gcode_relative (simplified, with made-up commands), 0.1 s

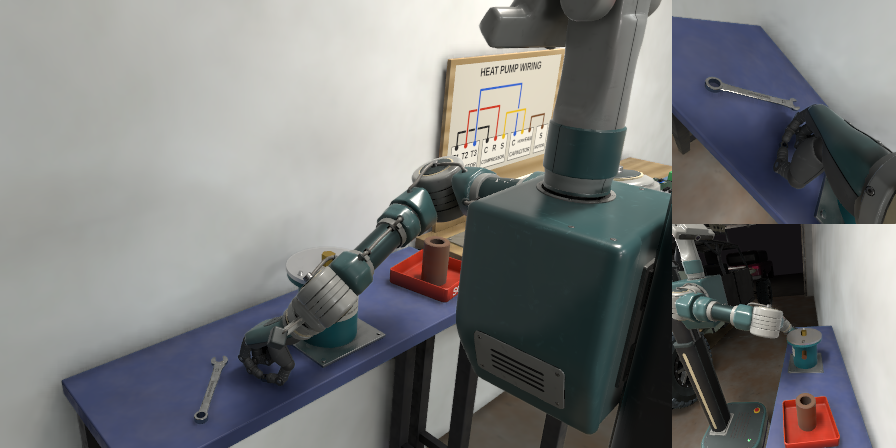R 477 106 777, 4 1 -100, 96 26 4, 2, tips 18 34 106, 19 58 108, 7 44 63, -10 41 57, -22 41 51. Camera -198 606 1407, 66 -65 -38, -69 -72 2

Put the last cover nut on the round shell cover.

G91 G1 X0.2 Y0.3 Z0.7 A0.0 B0.0 C0.0 S0.0
M100 (ring) 0.4 1.5 -0.7
